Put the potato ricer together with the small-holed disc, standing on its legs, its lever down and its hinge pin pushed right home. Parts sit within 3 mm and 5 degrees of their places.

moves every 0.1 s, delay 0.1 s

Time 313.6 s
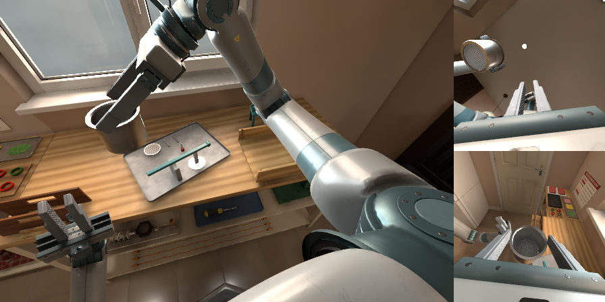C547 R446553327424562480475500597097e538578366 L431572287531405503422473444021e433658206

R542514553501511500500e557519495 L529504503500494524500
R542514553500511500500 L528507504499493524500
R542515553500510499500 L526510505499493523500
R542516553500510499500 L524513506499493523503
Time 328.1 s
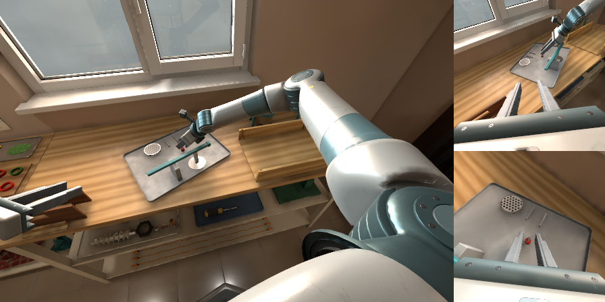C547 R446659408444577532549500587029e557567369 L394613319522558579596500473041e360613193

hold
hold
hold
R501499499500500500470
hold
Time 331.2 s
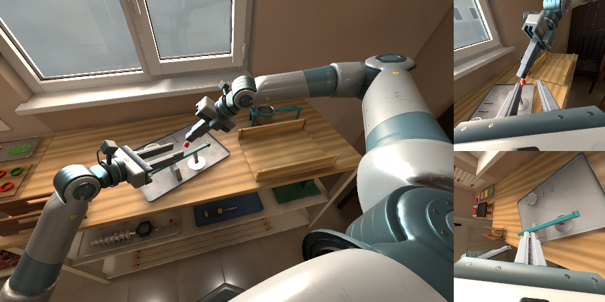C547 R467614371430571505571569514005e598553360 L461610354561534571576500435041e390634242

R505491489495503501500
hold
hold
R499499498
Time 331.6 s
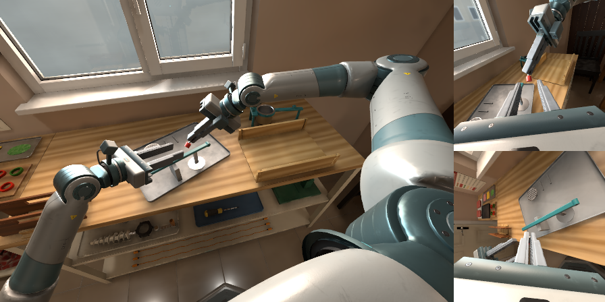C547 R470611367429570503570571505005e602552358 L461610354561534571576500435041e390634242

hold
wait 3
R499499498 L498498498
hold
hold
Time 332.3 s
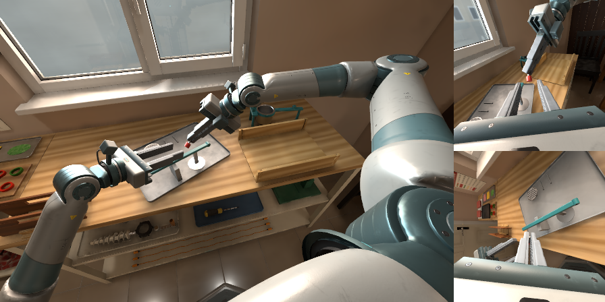C547 R470611367429570503570571505005e602552358 L461610354561534572576500435041e390634242

R499499498
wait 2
L506503505
L512507511
L516509515
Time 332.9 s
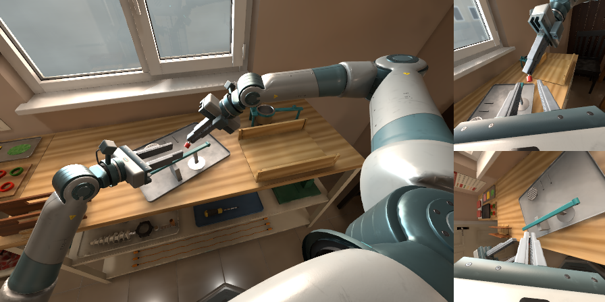C547 R470611367429570503570571505005e601552358 L461610354561534572576500435041e390634242

L515508515
L512506512
L509505509
L506503505
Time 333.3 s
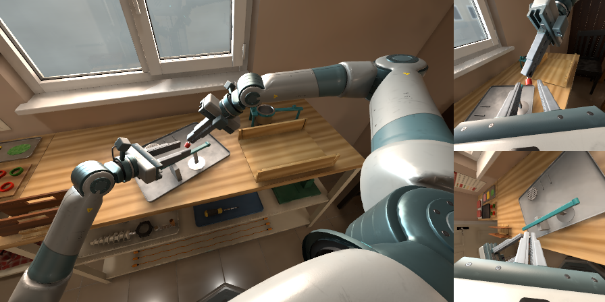C547 R469611367429570503570571505005e601552358 L466613360561534571576500435041e394635246

L503501502
hold
hold
L500499499500500499460
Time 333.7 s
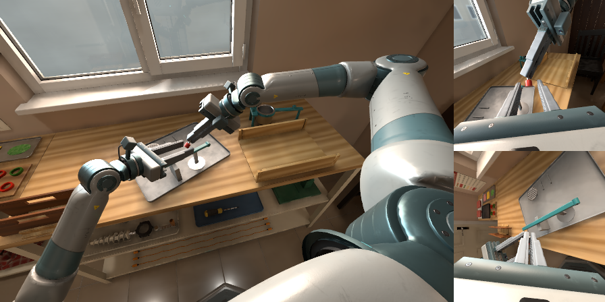C547 R469611367429570503570571505005e601552358 L468614362561534571576500435041e396635247

L500499499500500499460
L500499498500500500463
hold
hold
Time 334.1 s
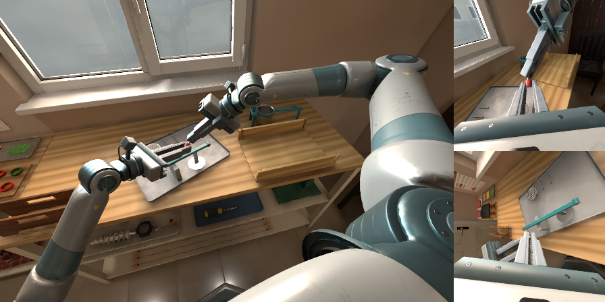C547 R469611366429571502571571505005e601552358 L468614362561534572576500435016e396635247

hold
R499499499500500500525
hold
hold
hold
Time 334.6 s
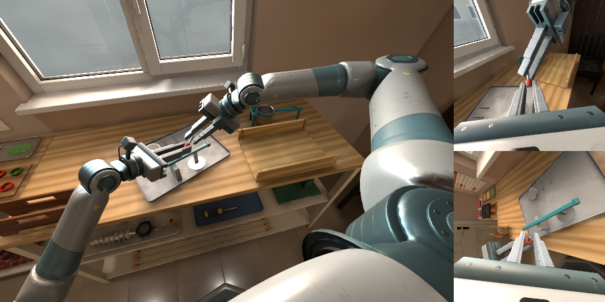C547 R469611367429570502570571505030e601552358 L468614361561534571576500435016e396635247

R505493498
R515484497
R521479499498501497500e514486492 Le500499501
R521482501495504491500
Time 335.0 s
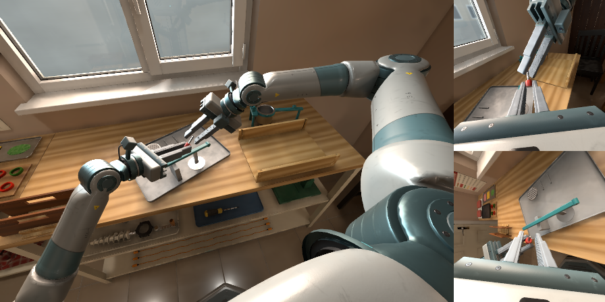C547 R471609366429570502570571505030e603552357 L468614361561534571576500435016e396635247

R512492504493506485500
R500504506491508481500 L498499499
R492513507491509479500 L492499496500499500500
R489518506492509478500 L482499491499498501500
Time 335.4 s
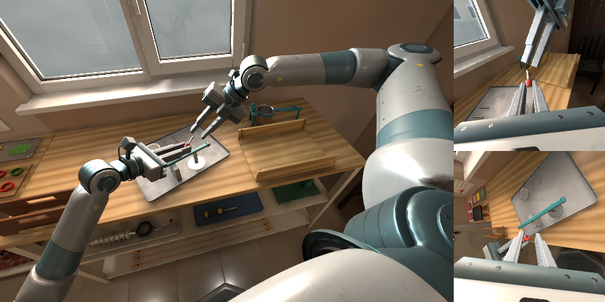C547 R476605368439579501579561496030e601546358 L467614362561534571576500435016e396635247

R490519506494510478500 L469499482498495502500
R491518505496510478500 L457498474497493502500
R493518505498511478504 L448498470496491503500
R493518505500512478500 L444498468496491503500
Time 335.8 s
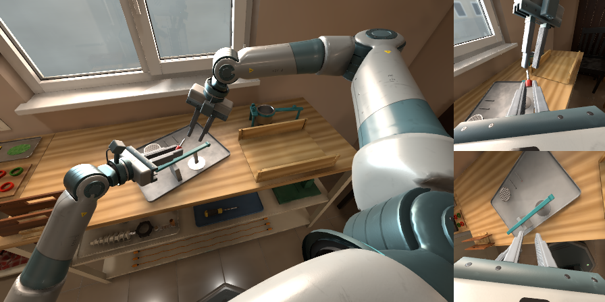C547 R473612371462592499591538482030e583541365 L459614357557537574579500439016e391635241

R494518506501512479505 L443499468495491503500
R495518507503512479500e440489507 L443499467495491503500
R495516507504512480503e439489504 L443499467495491503500
R495515507506513480500 L443499467495491503500
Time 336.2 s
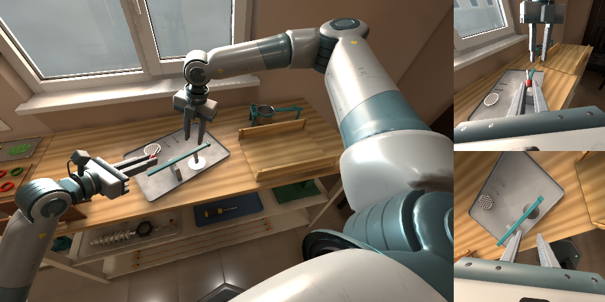C547 R471619373486599503594514469039e564537368 L440614346547543577585500448016e381632228

R495513506508513480500 L443498467495490503500
R495512506510512481500 L443498467495490503500
R494511506511512482500 L444498468495490503500
R494510506513512483500 L444498468495491502500
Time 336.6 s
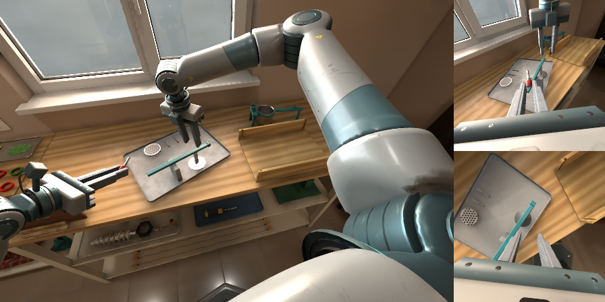C547 R469624376511599511589495455042e544534368 L420614335537549579591500458016e371626214

R493508506514512484500 L447499469495491502500
R492507505516511485500 L451498471495492502500
R490505504517511486500 L460499476496493502500
R490505503518511487500 L470498482497495501500
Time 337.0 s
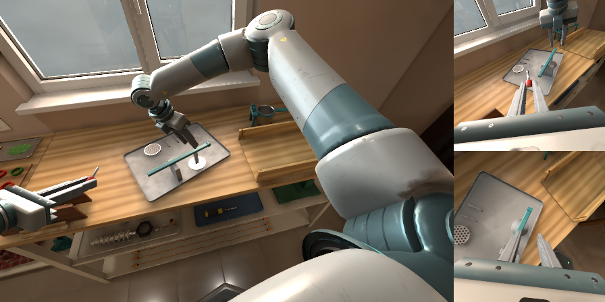C547 R467628378532592523580487441042e525534365 L402614324527554580595500468016e364618199

R488504503518511488500 L481499488498497501500
R487503501519510489500 L491499494
R486502500519509490500 L497499498
R487501498519508491500
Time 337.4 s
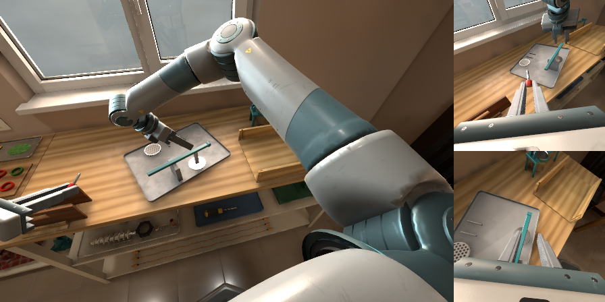C547 R462629379549580535569489429042e506537359 L393614319523557579596500472016e362614192

R489500498516507493500
R492500497513505495500
R495499499508503497500
hold
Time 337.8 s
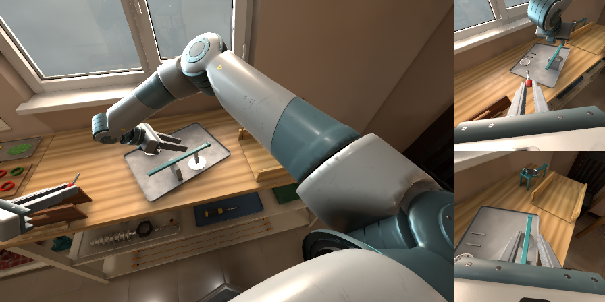C547 R458630379559567545562498422042e493542351 L393614319523557579596500472016e362613192

R500499500502500500500
hold
hold
hold
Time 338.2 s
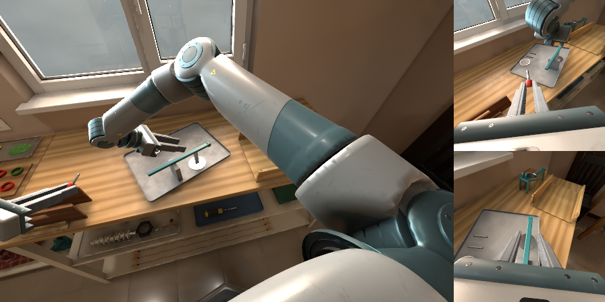C547 R457630379560564547561500421042e490543350 L393614319523557579596500472016e362613192

hold
R502500499
R504500500 L503499500
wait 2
R502499500 L502499500
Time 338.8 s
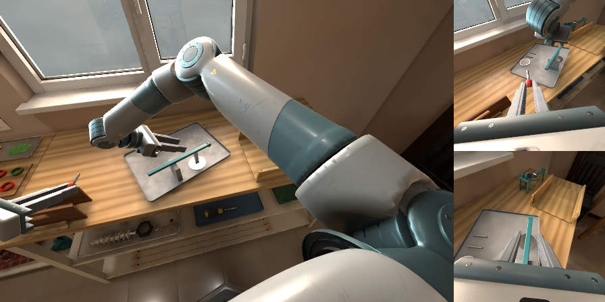C547 R457630379560564547562501421042e491543350 L393614320523557579596500472016e362614192

hold
hold
R504509502
R507519504
R510529507500501500500
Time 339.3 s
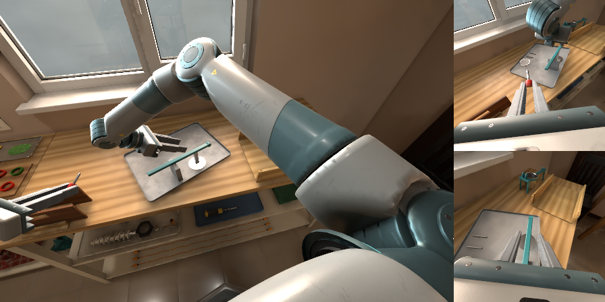C547 R458632379560564547561501421042e491543350 L393614320523557579596500472016e362614193

R511532508
R511531507
R510526505500500500500
R508519503
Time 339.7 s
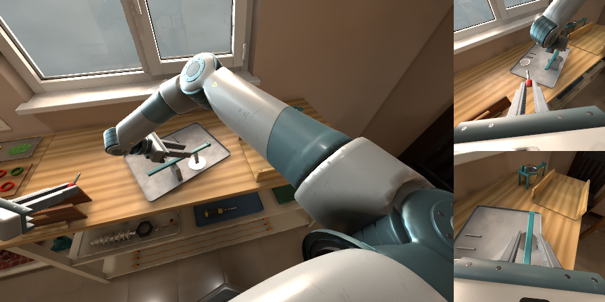C547 R461642382561564547561500420042e491551351 L393614320523557579596500472016e362614192

R505513502
R503507501
hold
hold
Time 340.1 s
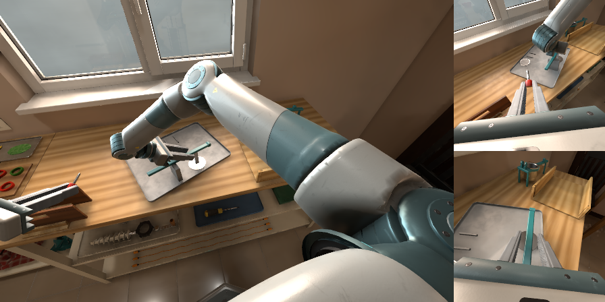C547 R462647383561564547561500421042e492555351 L393614320523557579596500472016e362614192

R501499500500500500460
R501499500500500500460
R501499499500500500476
hold
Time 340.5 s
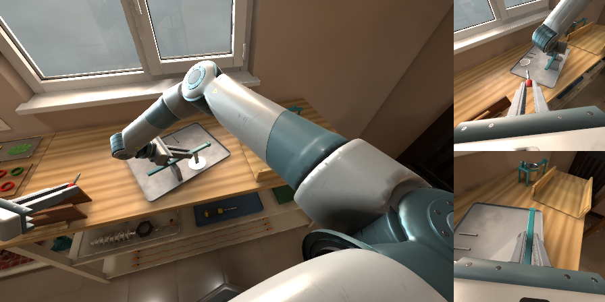C547 R462647383561564547561500421017e492555351 L393614320523557579596500472016e362614192

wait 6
R501488499
R501475499e501481501 Le500501502
R501457500e504469502
R502446499e506462502
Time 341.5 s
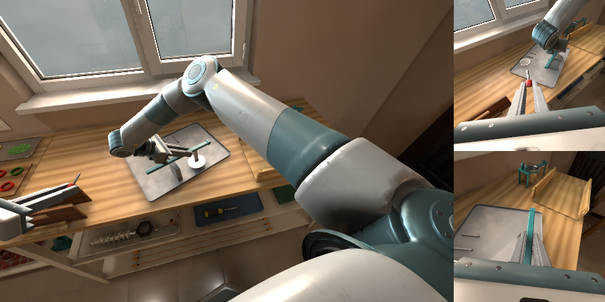C547 R462643383561564547561500421017e492552351 L393614320523557579596500472016e362614192

R502439500e508461502
R502439500e508460500
R502444500 L502499500500499500500
R502451500
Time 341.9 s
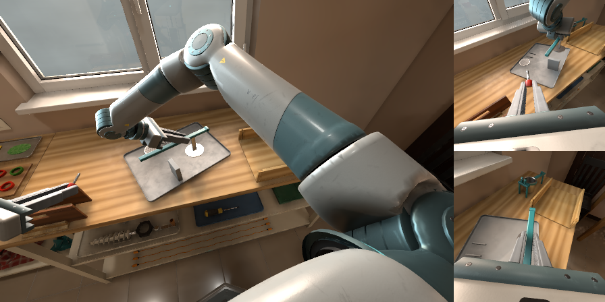C547 R462623383560565547561500421017e495538353 L393614320523557579596500472016e362614192

R502462499
R501471499
R501482499
hold
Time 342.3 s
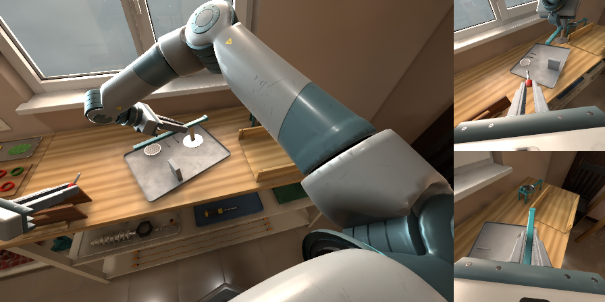C547 R462611383561564547561500421017e498529352 L393614320522557579596500473016e362614193

hold
hold
hold
B501494499
B501484497
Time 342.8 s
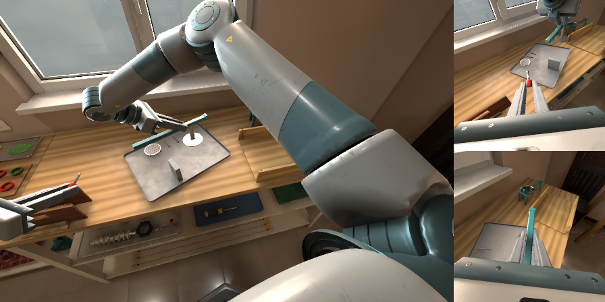C547 R462610383561564547561500421017e498528352 L393614320522557579596500473016e362614192

B502472494
B503461491
B504452490
B505445489
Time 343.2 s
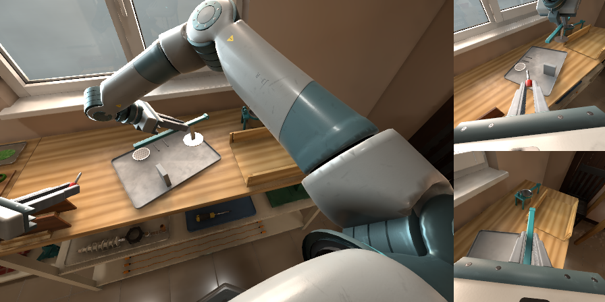C547 R463610383561564547561500421017e497528351 L394614320522557579596500473016e361614192

B505439487
B505436486
B505435486
B505436486
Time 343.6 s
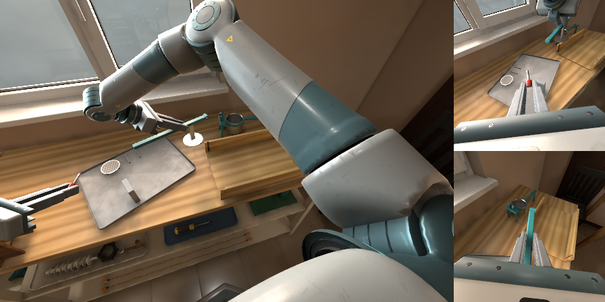C547 R463610383561564547561500421017e495528350 L394614320522557579596500473016e359614190

B505439487
B505444488
B504451489
B504460491
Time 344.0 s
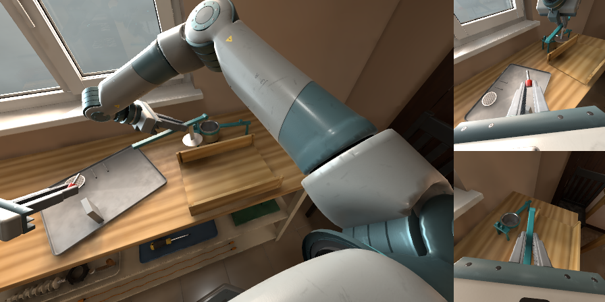C547 R462610383561564546561500421017e494528350 L393614319522557579596500473016e359614190

R500498498 B503470494
B502481496
hold
hold
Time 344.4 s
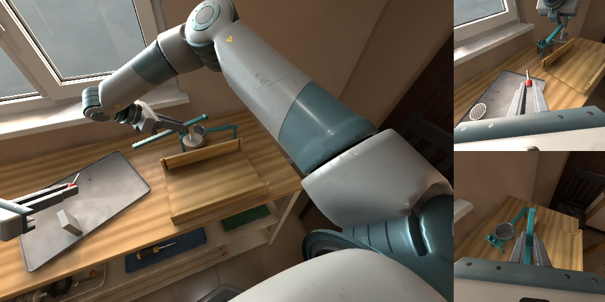C547 R462610383561565546561500421017e496528351 L393614319522557579596500473016e360614191

L498499497
hold
hold
hold
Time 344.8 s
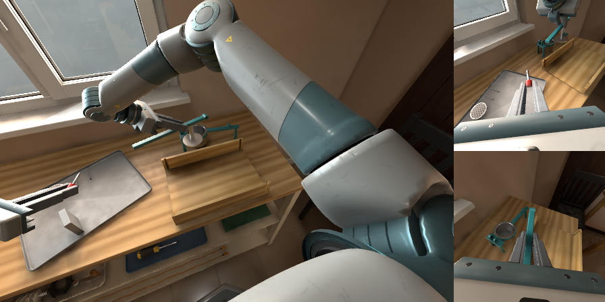C547 R462610383561564547561500421017e498528352 L393614320522557579596500473016e362614193

hold
hold
hold
hold
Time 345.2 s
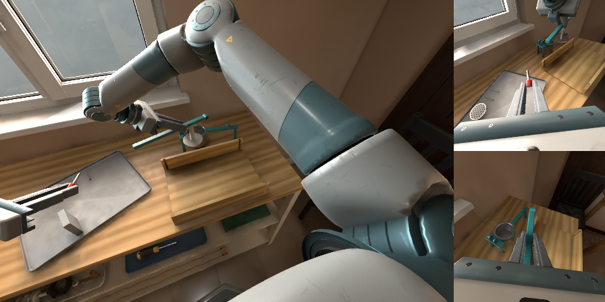C547 R462610383561564547561500421017e498528352 L393614320522557579596500473016e362614192

hold
hold
R502485499 L510497510498498498500
R501469499 L519495520496497496500
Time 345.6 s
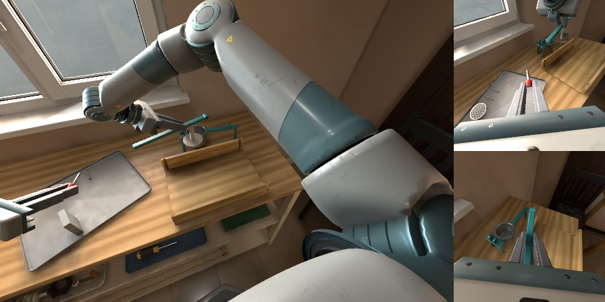C547 R462610383561564547561500421017e498528352 L393614320522557579596500473016e362614192

R501450500e504466491 L531494534494495494500
R502440501500499500500e504455486 L539494543493493493500
R503434504500494500500e510450485 L544496548492492492500
R503434507500489500500 L545498549492492491500
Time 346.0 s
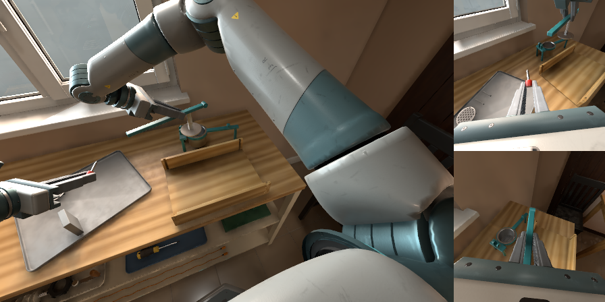C547 R462594383560564547562500421017e500518350 L403613332522561576597490480016e365618210

R504440511500483500500 L545503549492492491500
R504447513500479500500 L545507549492492491500
R504454515501477500500 L545512549492492491500
R504457515501477500500 L545515548493492490500
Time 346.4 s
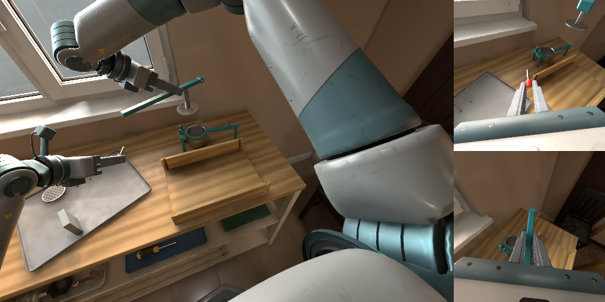C547 R463574387549565558576500435017e508502346 L418614349522566572597478490016e375622237

R504461515500477500500 L544519547493492490500
R503464514500477500500 L543523546494492490500
R502467514500476500500 L541526545494492491500
R502470514501476500500e544491507 L540530544495493491500
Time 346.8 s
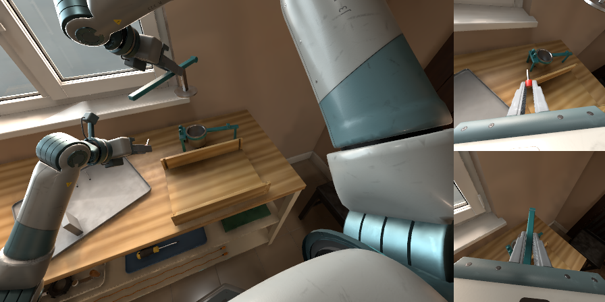C547 R463561392531564570591500459017e522492346 L432621365524569568594466502016e388625255

R502473514501476500500 L539532543495493491500
R502477513500477500500 L538534542495493491500
R502480513500477500500 L535534538496493492500
R501483512500476500500 L530532533497494493500
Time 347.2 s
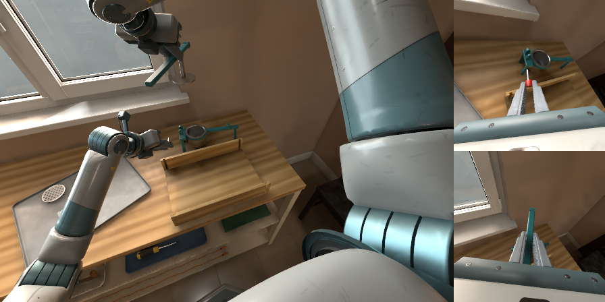C547 R464553398510564576599500486017e538489348 L445633381526571565589456512016e403627265

R501487511501476500500 L523526526498495494500
R501490510501476500500 L516519518498497495500
R501493510500476500500e545513507 L508511510499498497500
R501496510500476500500e544516506
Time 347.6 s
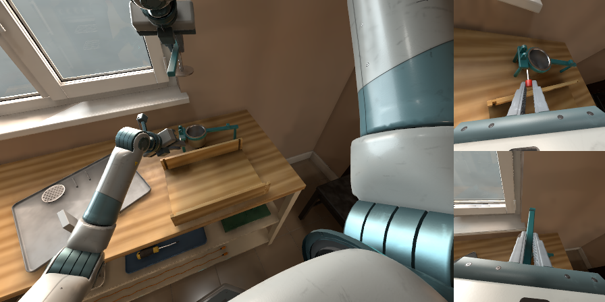C547 R464549402488564576599500515017e553491351 L453641390528572564585451518016e413627271

R501499509500476500500e543519507
R501502509501476500500e541523507
R501506509501476500500e539525507
R501510509500476501500e536527507 L500499498
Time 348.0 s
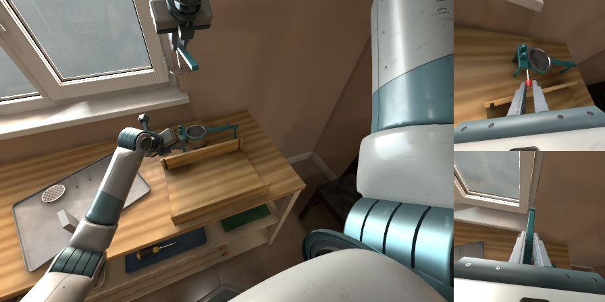C547 R464549406467564569590500543017e569496353 L454642391528571564585450518016e414627272

R501513508500477501500
R502516508500477500500
R502519507501476500500
R502522507501476500500
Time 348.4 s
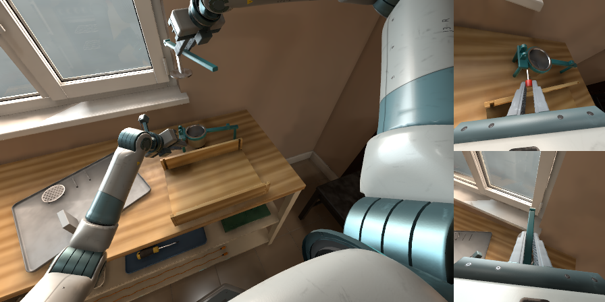C547 R464555410449564557575500566017e581506355 L454642390528571564585451518016e414628271

R502526507500476500500
R503529507500476500500
R503532507500476501500
R503534507501476501500
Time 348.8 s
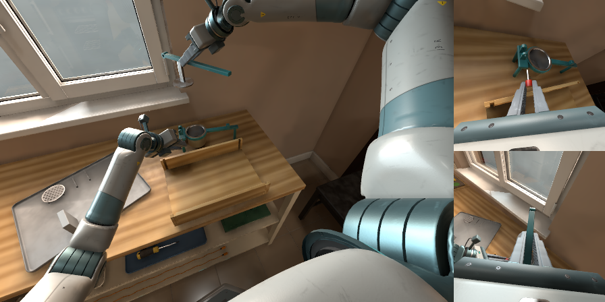C547 R465565412435565540553501585017e589516357 L453642390528571564585451518016e414628271

R504538507501477501500
R504541507501477501500
R504545506501476500500
R505548506501476500500
